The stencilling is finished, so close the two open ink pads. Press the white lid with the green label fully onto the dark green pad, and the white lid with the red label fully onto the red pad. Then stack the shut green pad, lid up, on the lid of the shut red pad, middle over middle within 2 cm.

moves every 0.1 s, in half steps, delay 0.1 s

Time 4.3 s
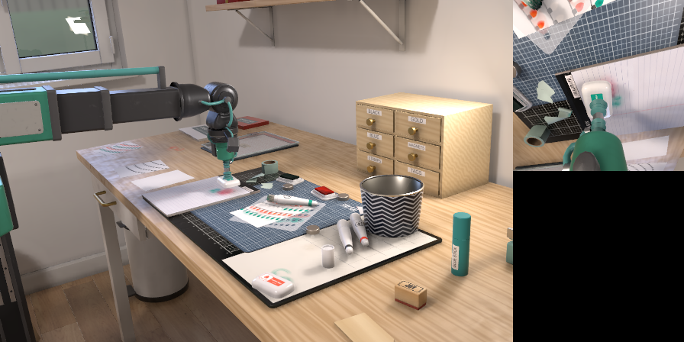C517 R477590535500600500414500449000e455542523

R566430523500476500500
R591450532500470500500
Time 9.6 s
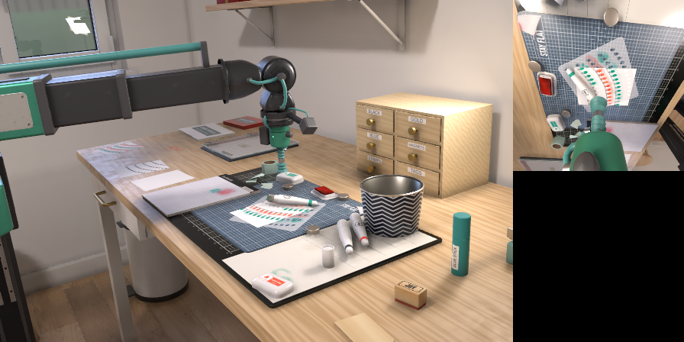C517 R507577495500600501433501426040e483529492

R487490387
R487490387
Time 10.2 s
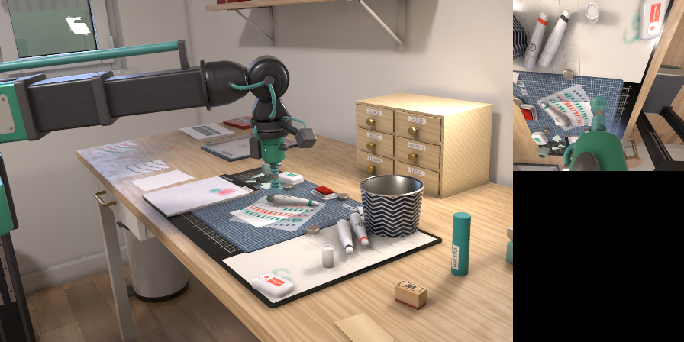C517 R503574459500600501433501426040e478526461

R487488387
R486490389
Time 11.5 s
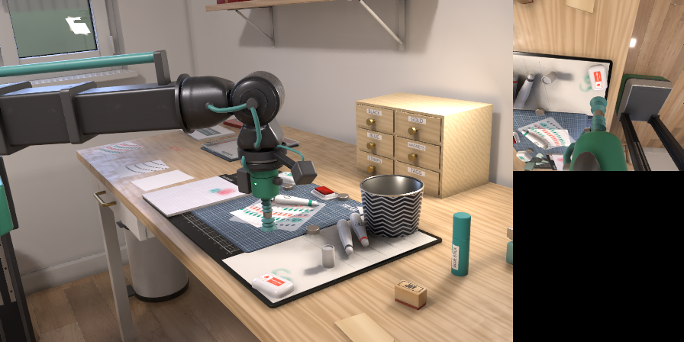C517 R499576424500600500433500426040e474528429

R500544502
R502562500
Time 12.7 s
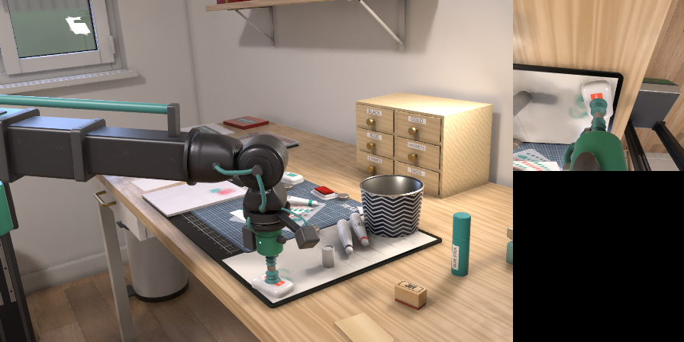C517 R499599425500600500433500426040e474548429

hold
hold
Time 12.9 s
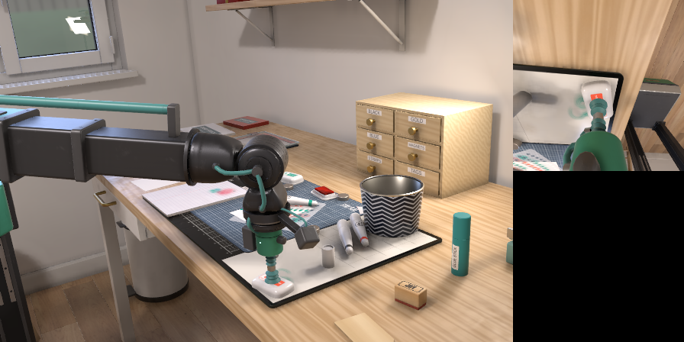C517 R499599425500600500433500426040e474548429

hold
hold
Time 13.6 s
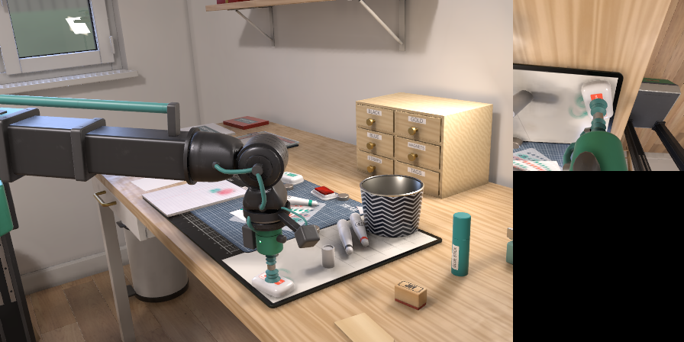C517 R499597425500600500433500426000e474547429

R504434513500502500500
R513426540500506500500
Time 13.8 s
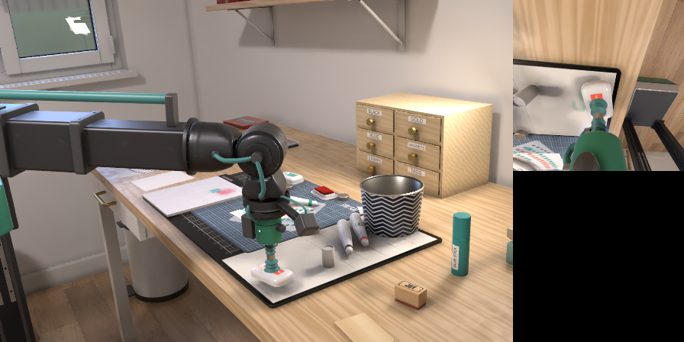C517 R499592425500600500433500426000e474544429

R523436570500510500500
R532458593500512500500
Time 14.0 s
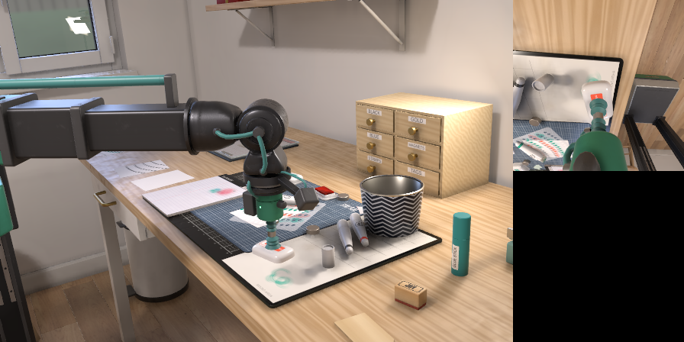C517 R500584430500600500431500427000e475537432

R537478602500512500500
R537488604502512500500
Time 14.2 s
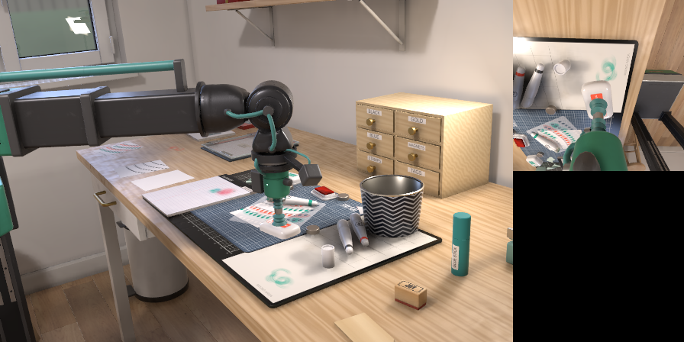C517 R504581441500600500428500431000e478533441

R536490606502514500500
R538490610500516500500
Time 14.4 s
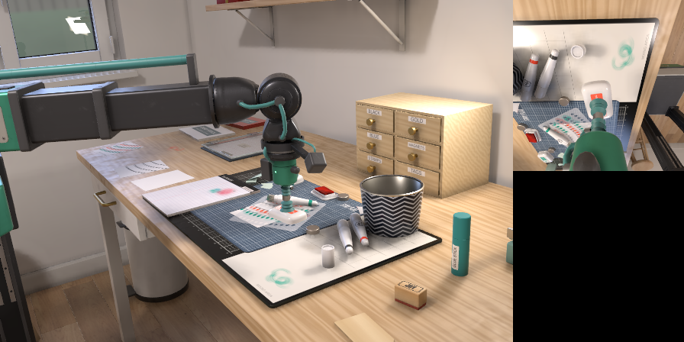C517 R508579451500600500425500434000e482532450

R536490608500514500500
R536490608502514500500
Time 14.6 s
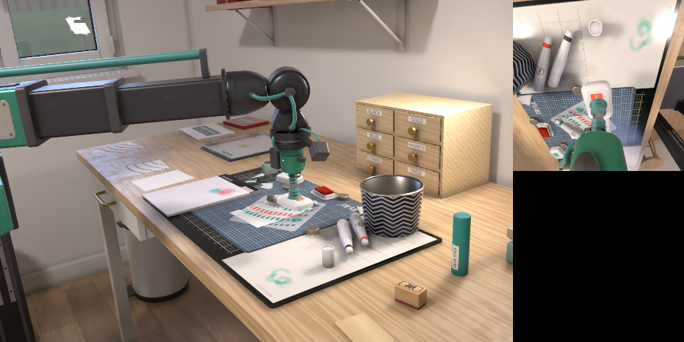C517 R512579463500600499421500438000e486531460

R536490608502514500500
R538490608500514500500
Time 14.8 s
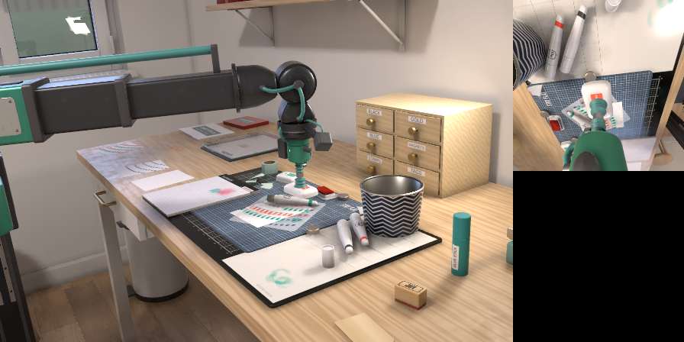C517 R515578474500600500418500442000e490530469

R538490606500514500500
R536490606500514498500
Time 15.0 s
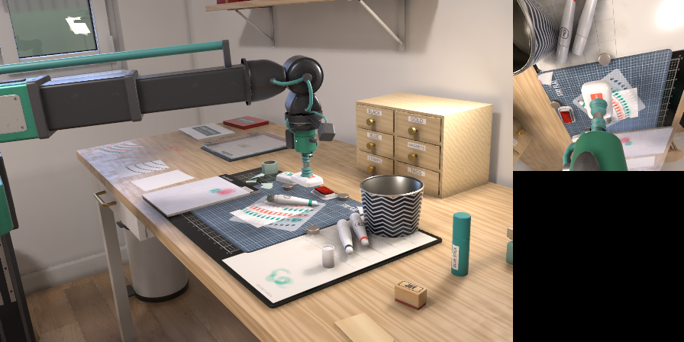C517 R519576485500600500415499447000e494529480

R536490606500512498500
R535492603502508500500
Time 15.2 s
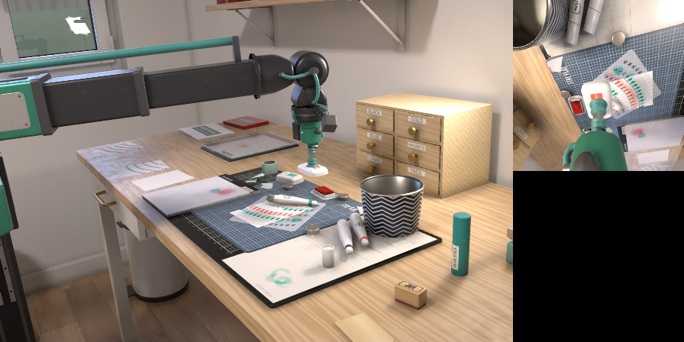C517 R523575497500600499413500451000e498528489

R535494601502506500500
R529504585500504500500
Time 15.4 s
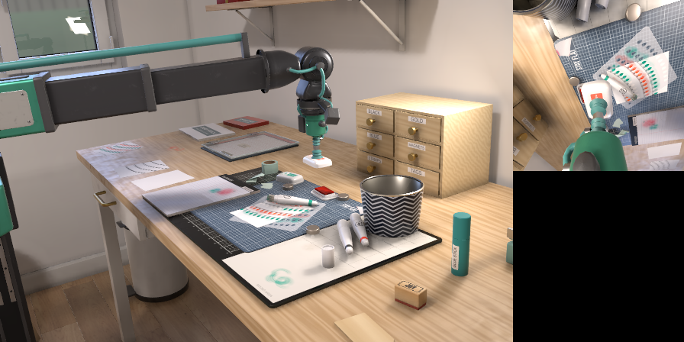C517 R527575507500600500412500453000e502527499

R522516561500502500500
R512522534
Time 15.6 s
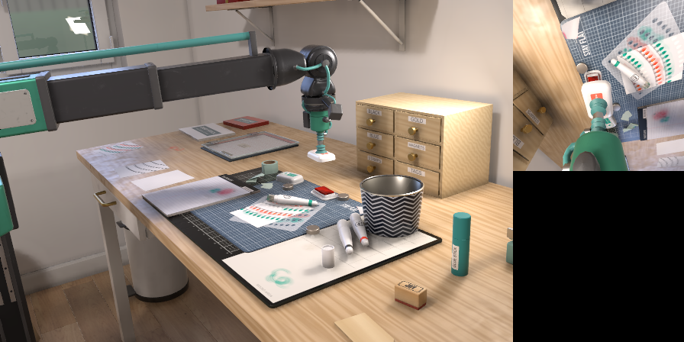C517 R530575516500600500411500454000e505527508

R502520512
R500512502
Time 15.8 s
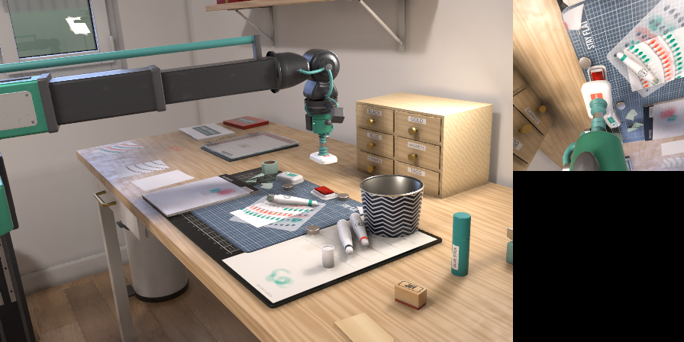C517 R531578519500600500411500454000e507529511

hold
R500500498
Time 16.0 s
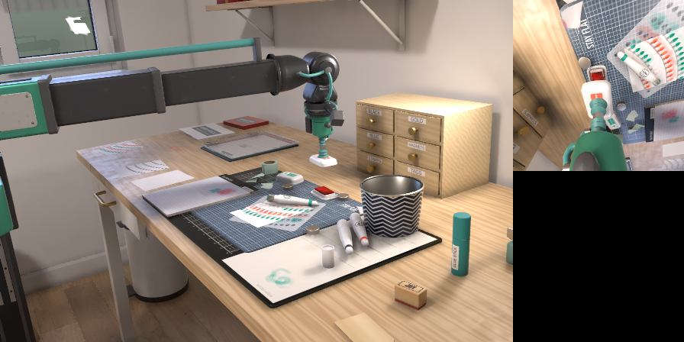C517 R531579519500600500411500454000e507531511

hold
hold
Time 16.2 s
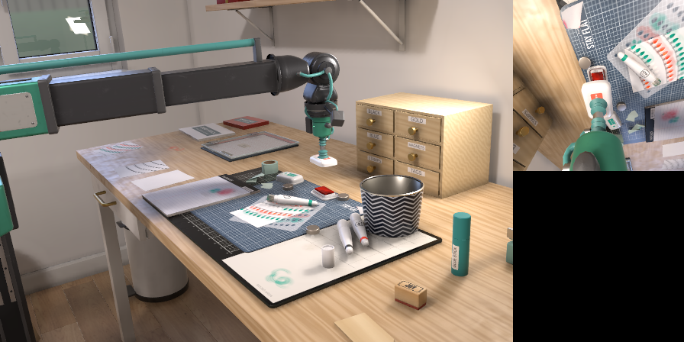C517 R531579519500600500411500454000e507531511

R500500500
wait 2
R500510500
R500524500
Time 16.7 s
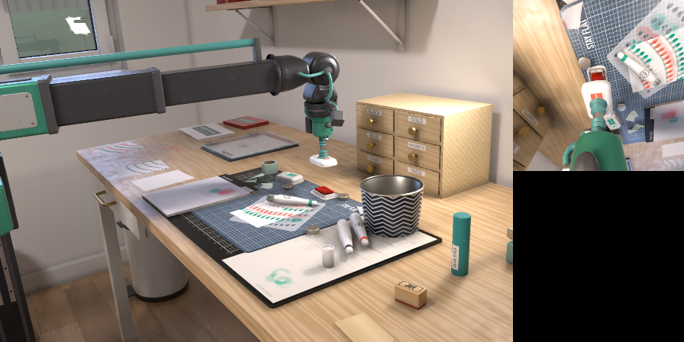C517 R531579519500600500411500454000e507531511

R500544500
R500560502
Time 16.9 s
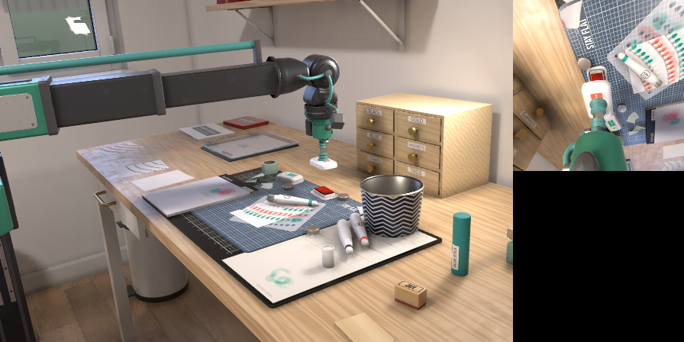C517 R531581519500600500411500454000e507533511

R500560502500498500500
R500552500
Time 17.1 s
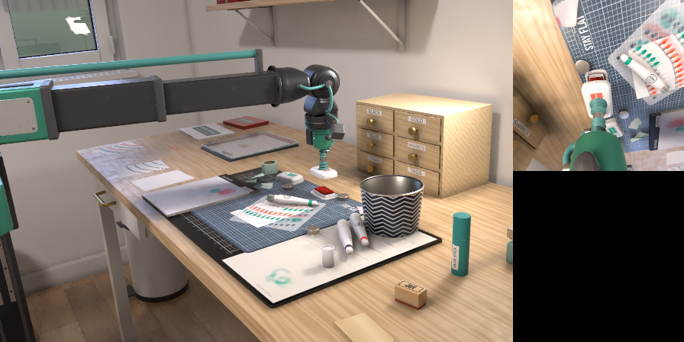C517 R531587519500600500411500454000e507538511

R500538500
R500524500
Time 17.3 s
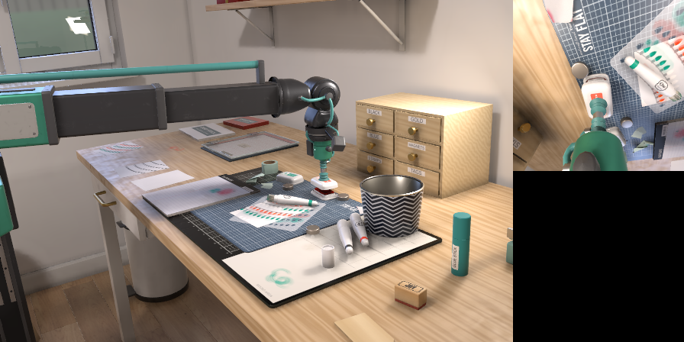C517 R531593519500600500411500454000e507543512

R500518500
R500516500
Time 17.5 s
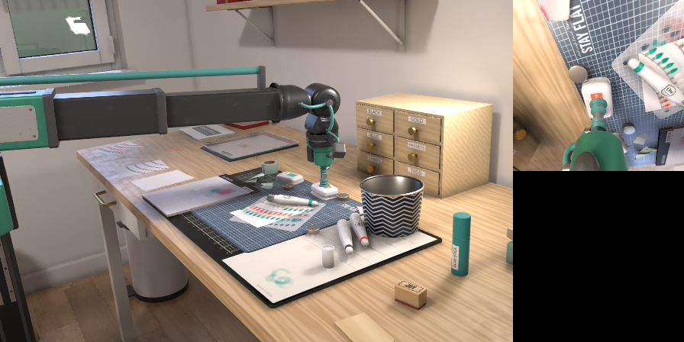C517 R531596519500600500411500454000e507546512

R500516500
R500522500
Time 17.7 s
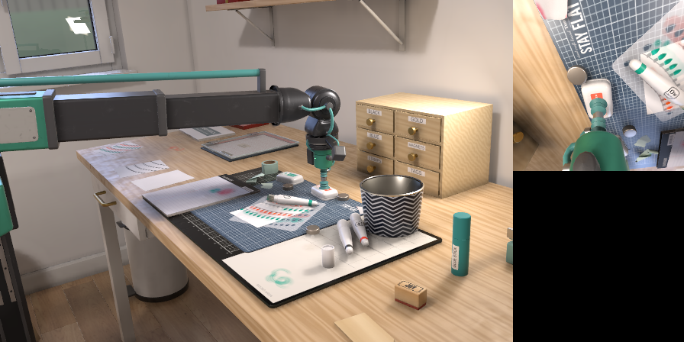C517 R531597519500600500411500454000e507547512

R500526500
R500528500
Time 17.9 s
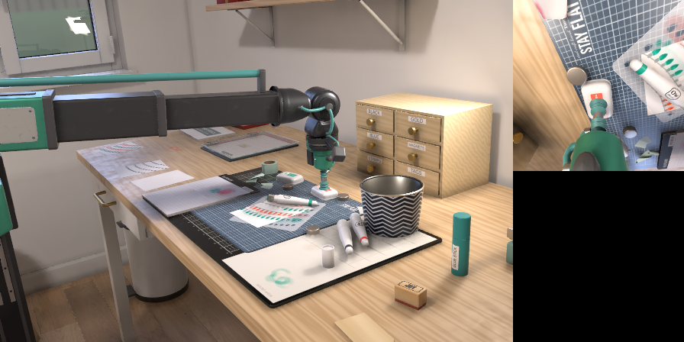C517 R531597519500600500411500454000e507547512

R500524500
hold
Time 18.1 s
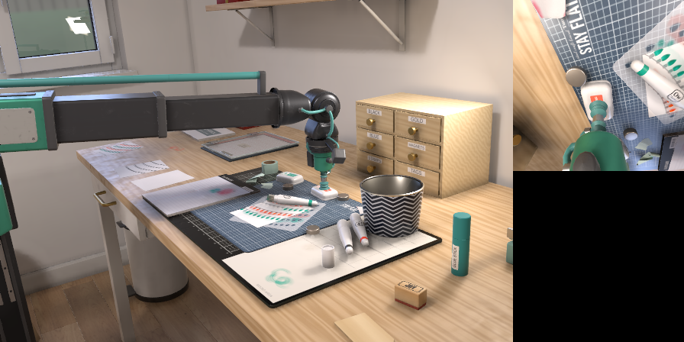C517 R531598519500600500411500454000e507548512

R500520500
hold
R500518500500500500530
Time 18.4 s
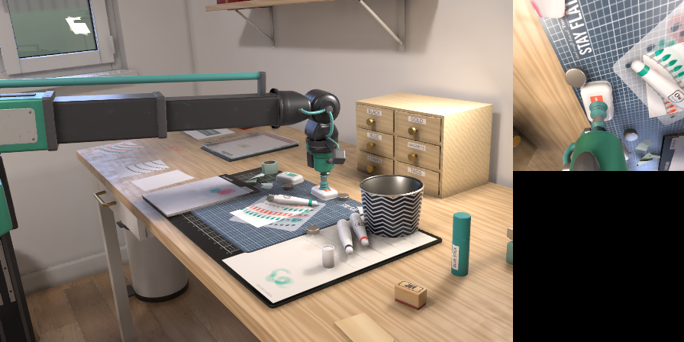C517 R531598519500600500411500454000e507548512

R500514500
R500508500
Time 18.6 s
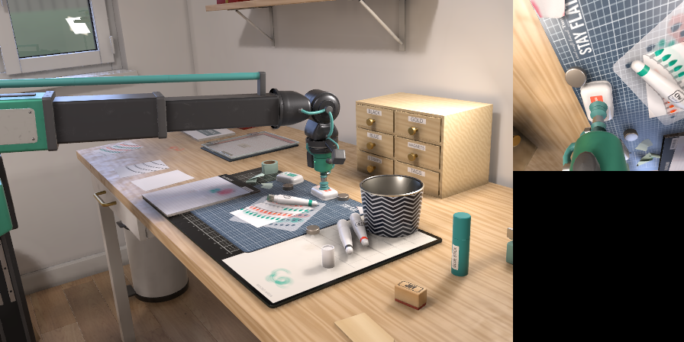C517 R531598519501600500411501454000e507548512

R500502500
R500496500
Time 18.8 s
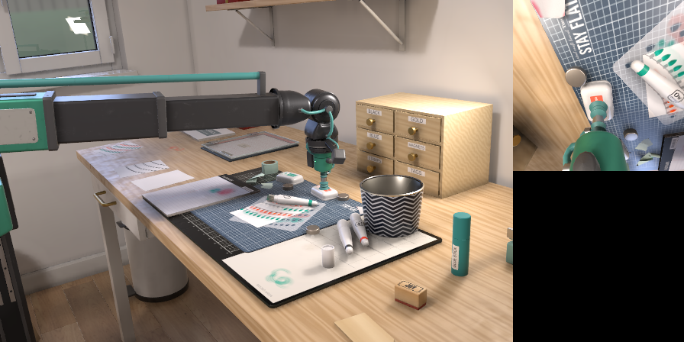C517 R531598519501600500411500454040e507548512

R500488500
R500480500
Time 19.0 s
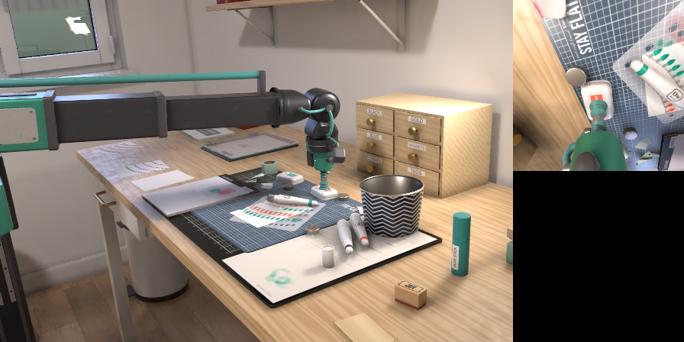C517 R531597519500600500411500454040e507547512

R500462502
R495442507
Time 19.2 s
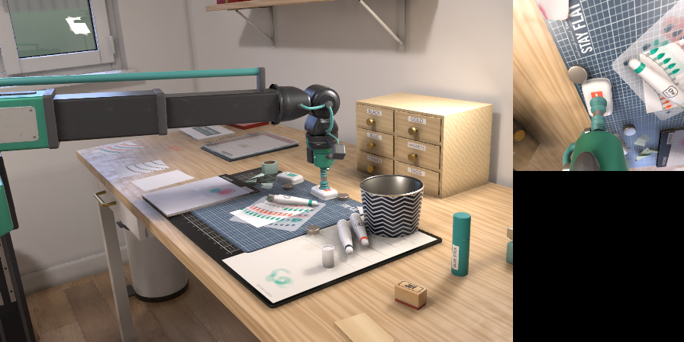C517 R531595519500600500411500454040e507546512

R482426528
R469424548
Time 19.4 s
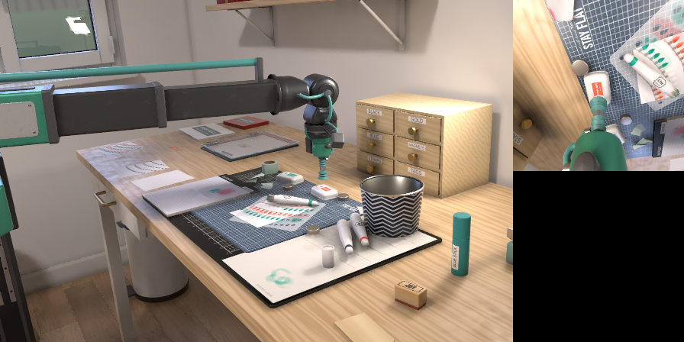C517 R530588520500600500411500454040e506541512

R459440569
R451458582
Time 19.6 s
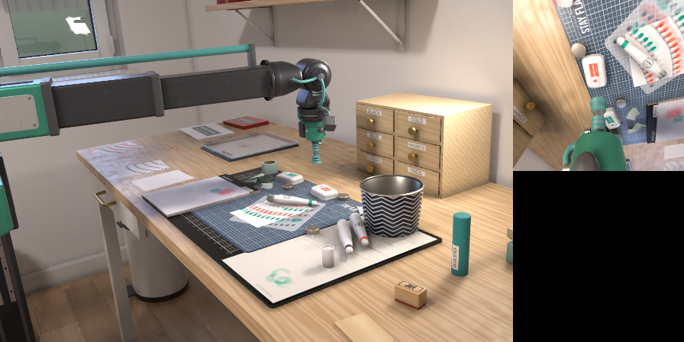C517 R526580526501600500411501454040e503534516

R448474586
R451480584
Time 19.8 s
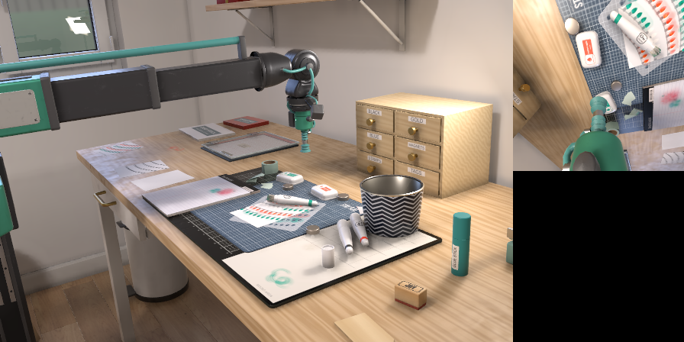C517 R521577535500600500411500454040e499530524

R459492569
R469506550
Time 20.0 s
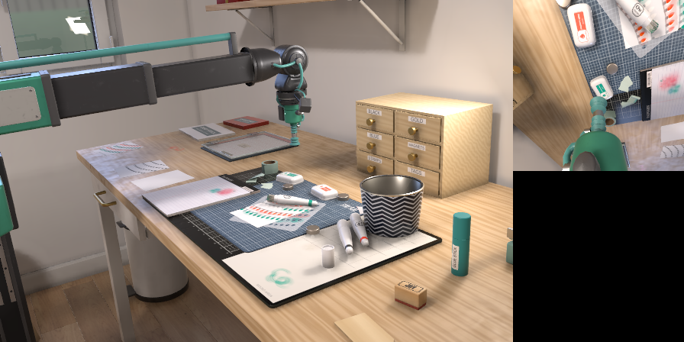C517 R516575543501600500411501454040e494528531

R484518526
R495520509
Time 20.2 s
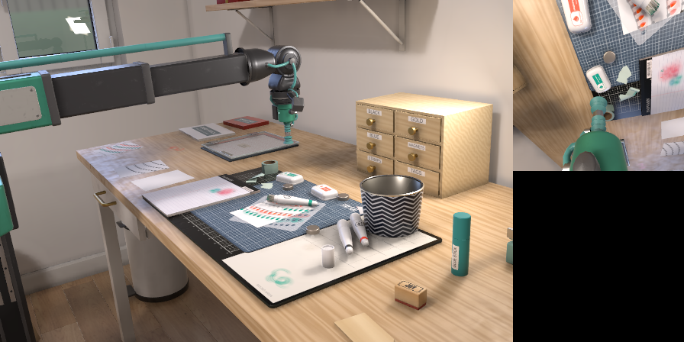C517 R513576548501600500411500454040e491528536

hold
hold
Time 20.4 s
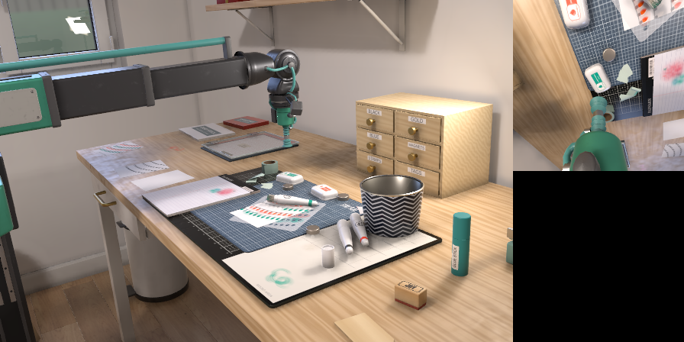C517 R513578548500600500411500454040e490530537

R500500500
hold
R500502500
R500512500
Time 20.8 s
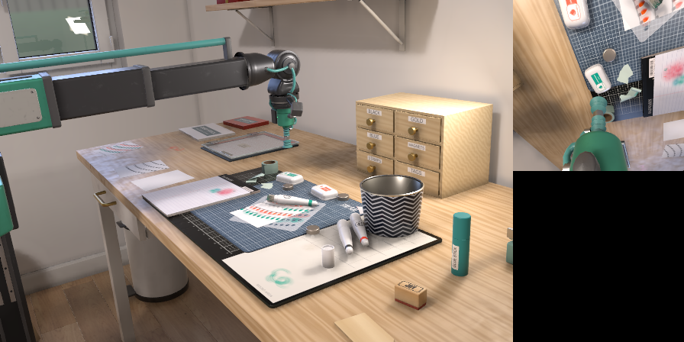C517 R513578548500600500411500454040e490530537

R500528500
R500550498
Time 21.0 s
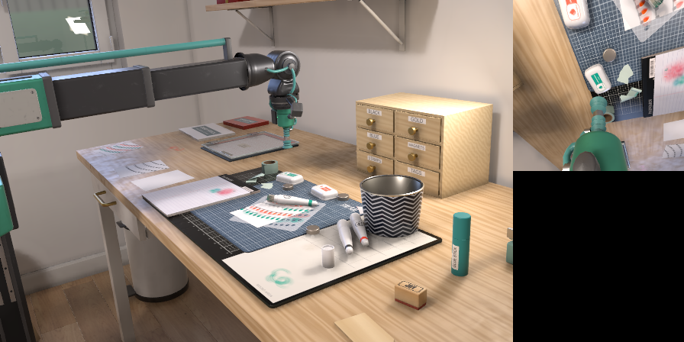C517 R513579548500600500411500454040e490531537

R500566498
R500566498
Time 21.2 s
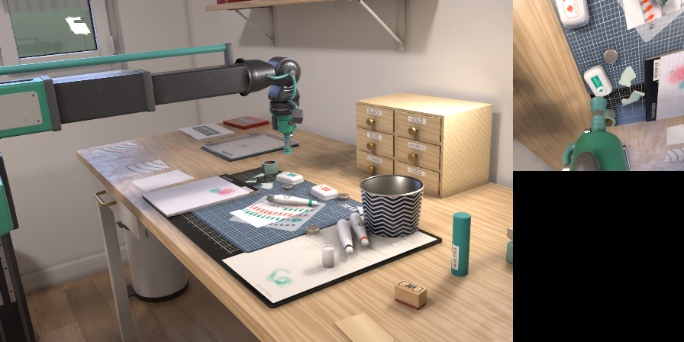C517 R513584548500600500411500454040e490535537

R500554500
R500534500
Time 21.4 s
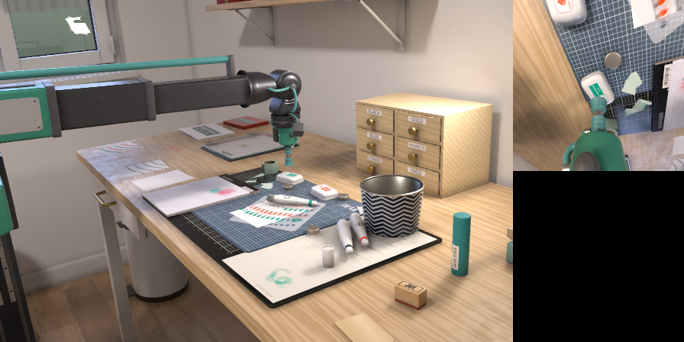C517 R513591548500600500411500454040e491542537

R500522500
R500510500
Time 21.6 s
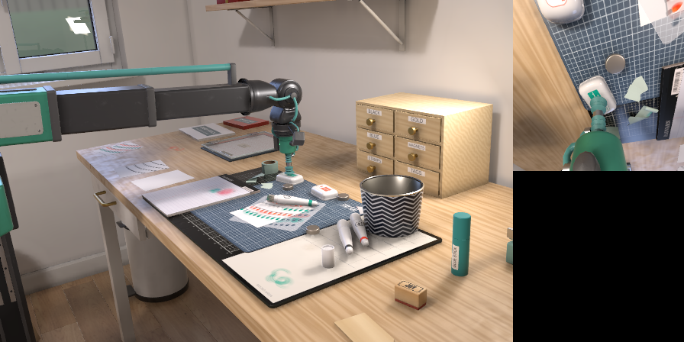C517 R513596548500600500411500454040e491545537

R500504500
R500502500500500500460
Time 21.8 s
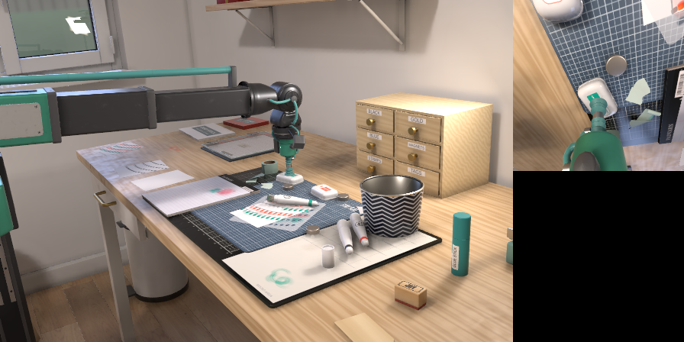C517 R513597548500600500411500454040e491546537

hold
hold
